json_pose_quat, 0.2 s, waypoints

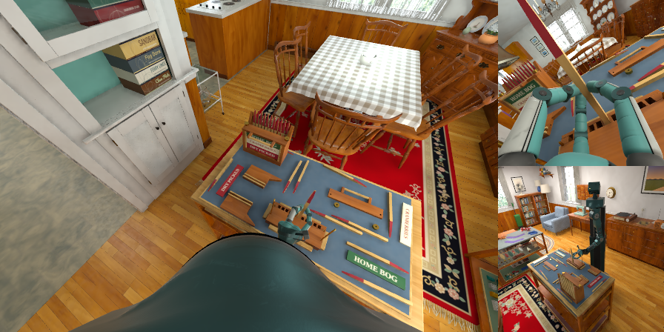R 385 -211 1003, 83 -56 -3, -29 -38 -88, 9, tips 0 -11 150, 16 9 153, -8 5 151. Base. Camera 103 1 1679, 59 1 -81, 1 -100 0
{"arm": {"position": [0.385, -0.211, 1.003], "rotation": [0.165, -0.483, 0.532, -0.676], "gripper": 0.009, "thumb": [0.000, -0.011, 0.150], "index": [0.016, 0.009, 0.153], "middle": [-0.008, 0.005, 0.151]}, "base": [0.000, 0.000, 0.000]}

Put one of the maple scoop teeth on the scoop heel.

{"arm": {"position": [0.385, -0.211, 0.992], "gripper": 0.000, "thumb": [0.000, -0.008, 0.149], "index": [0.003, 0.002, 0.147], "middle": [-0.001, 0.000, 0.147]}}
